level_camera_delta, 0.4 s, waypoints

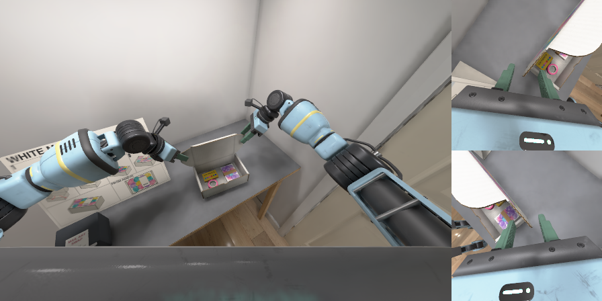R 81 453 508, -55 83 4, 9 1 100, 48. L -181 451 396, 35 84 42, 78 0 -63, 49. Base. Head 0 47. Camera 619, 0 73 68, 100 0 0

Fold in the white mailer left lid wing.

R495512488500500500453 L514511493500499500451 B500500500
